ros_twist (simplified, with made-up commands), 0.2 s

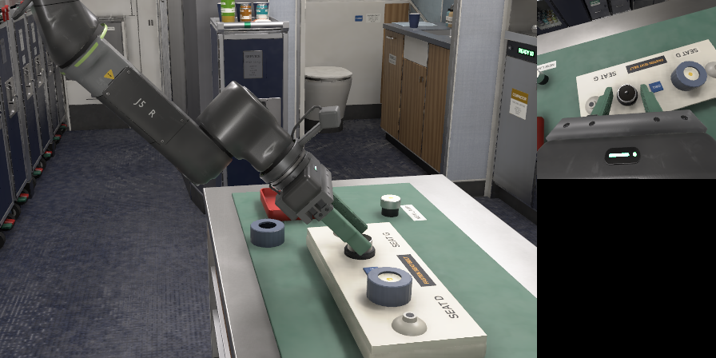R 574 218 63, 71 4 -71, 5 -100 0, 49. Camera 547 -599 416, -11 94 -32, 99 11 -1

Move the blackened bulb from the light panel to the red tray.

twist: {linear: {x: 0.000, y: 0.001, z: -0.005}, angular: {x: 0.00, y: 0.00, z: 0.00}}
gripper: {position: 0.021}
